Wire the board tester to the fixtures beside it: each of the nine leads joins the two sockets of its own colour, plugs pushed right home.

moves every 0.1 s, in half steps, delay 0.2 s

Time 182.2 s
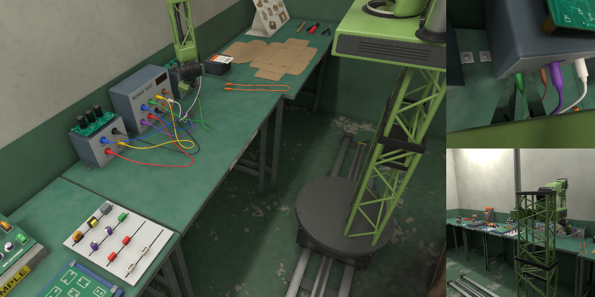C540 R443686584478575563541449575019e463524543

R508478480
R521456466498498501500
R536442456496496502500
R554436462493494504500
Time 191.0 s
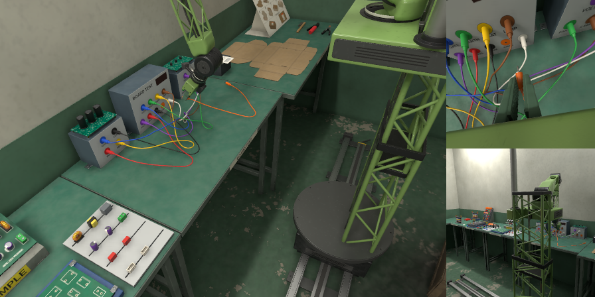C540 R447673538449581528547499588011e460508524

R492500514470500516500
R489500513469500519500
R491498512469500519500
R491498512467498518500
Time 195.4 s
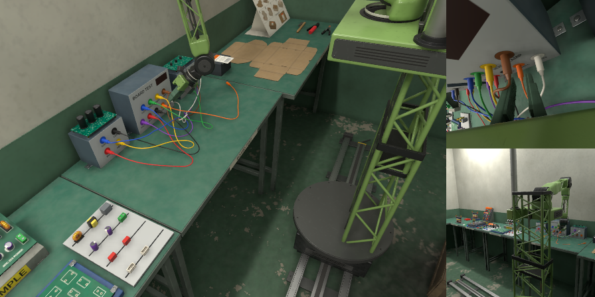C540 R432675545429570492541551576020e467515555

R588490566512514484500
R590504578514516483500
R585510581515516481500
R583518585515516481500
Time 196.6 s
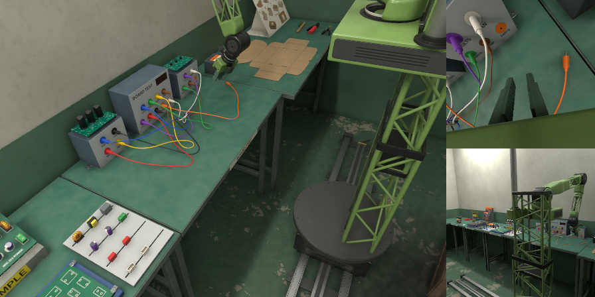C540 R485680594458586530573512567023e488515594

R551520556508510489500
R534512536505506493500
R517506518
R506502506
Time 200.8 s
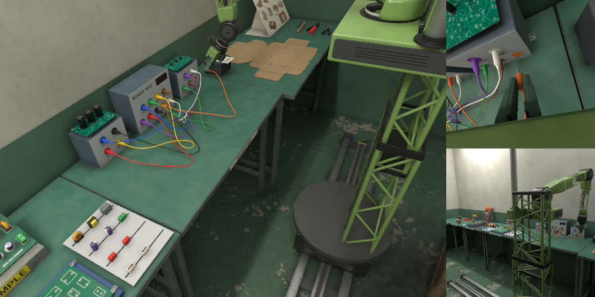C540 R467675602448585508547521586012e496506601

R469554506
R475542504
R486524503
R492512502
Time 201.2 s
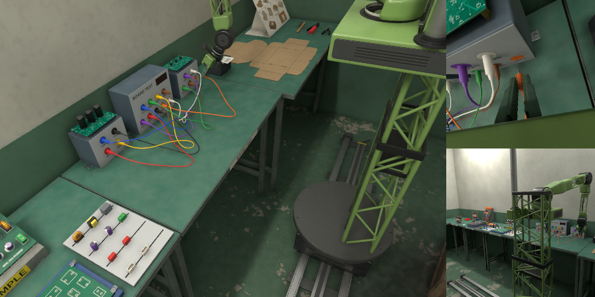C540 R461684603448585508547521586012e492516599

hold
R500502500
hold
hold
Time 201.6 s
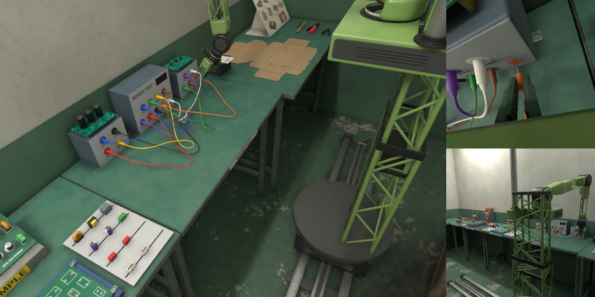C540 R459687603448585509547521586012e491518599

R496500502499498498500
R490498503
R487498505
R486500508
R484500509
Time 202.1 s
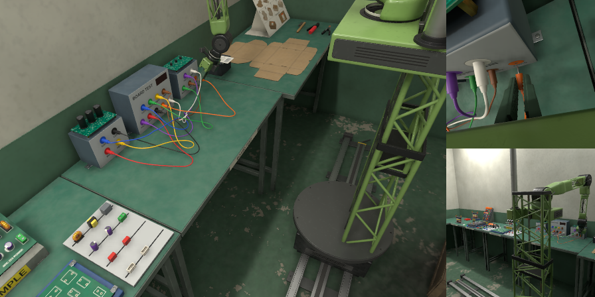C540 R458686604448585508547521586012e491517599

R482500510
R479500511
R479500511
hold
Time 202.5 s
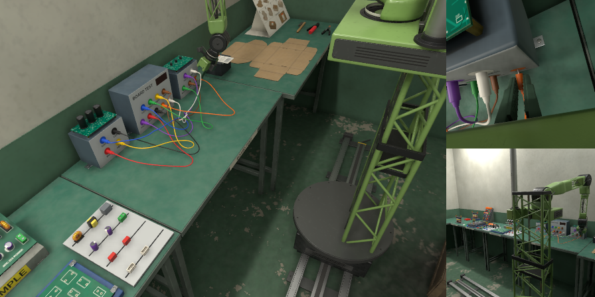C540 R456687605449586507547521586012e491517599

hold
hold
R495500503
R498500501502502504510
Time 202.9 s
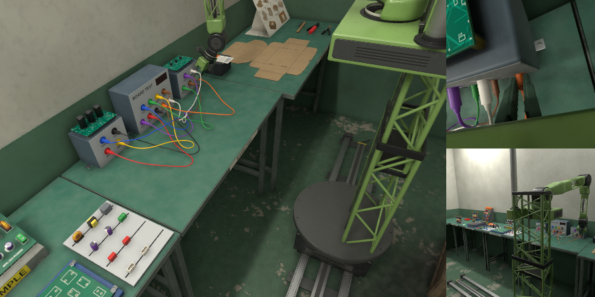C540 R454687606449586507547521586012e491517598

R500500500502500504507
hold
R500500500500500500500
R500498500
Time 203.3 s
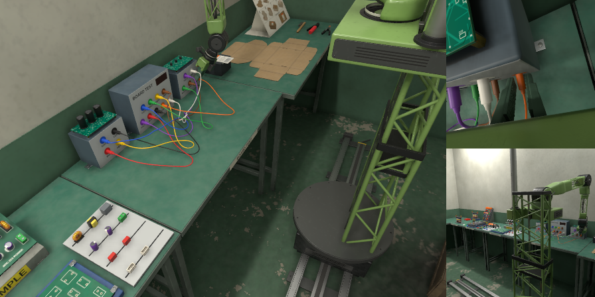C540 R454687606448585508546521586019e491517599

R506488499
R517474498
R529452495
R542432493500500500540
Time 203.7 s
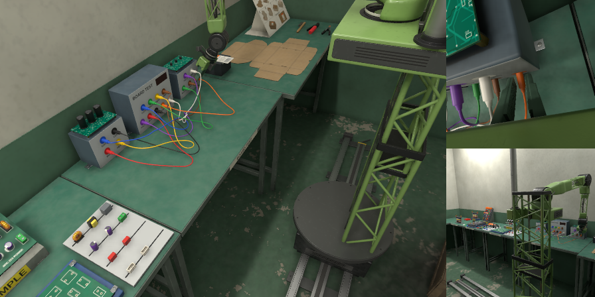C540 R456684606448585508546521586019e492515599

R550420491502500499540
R556418485504500498540
R559420479509500495534
R564422474514500492500
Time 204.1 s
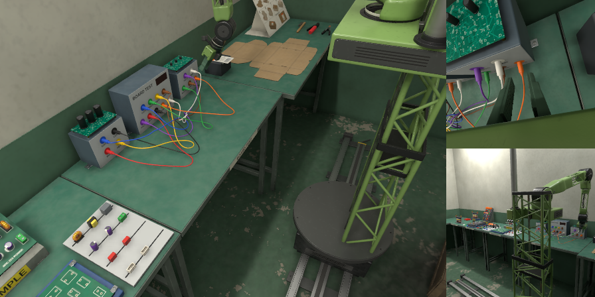C540 R466668604448585509547519586039e498498599

R563426470515500490500
R562430471515500490500
R553440476514500492500
R541454482512500493500
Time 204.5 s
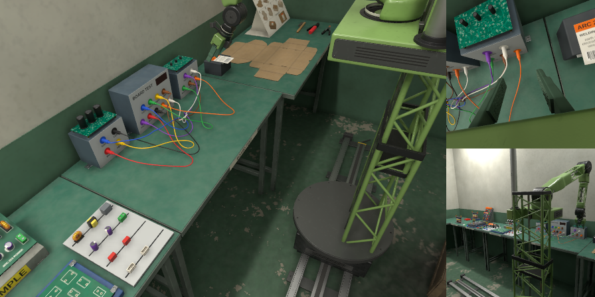C540 R482650597454587520548505588060e501482593

R524472489
R511486494504500498500
R506496499
hold
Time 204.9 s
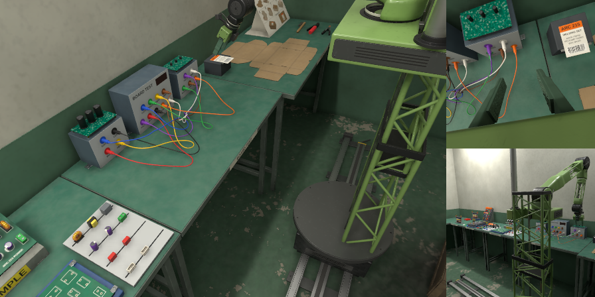C540 R486644595456587524548500588060e502475589

hold
hold
hold
hold
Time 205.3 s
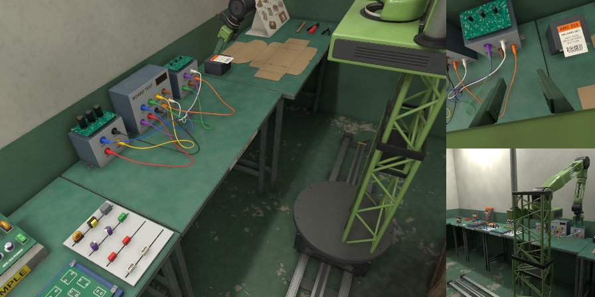C540 R487644595456587524548500588060e502475590

hold
hold
hold
hold
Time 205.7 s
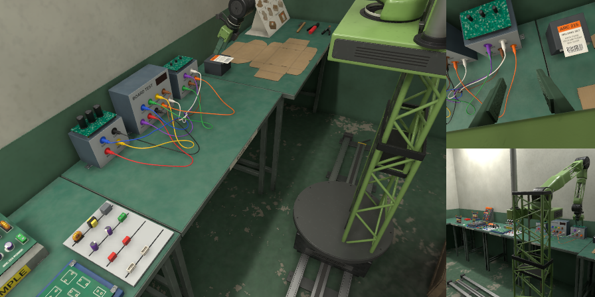C540 R487644595456587524548500588060e502475590

done
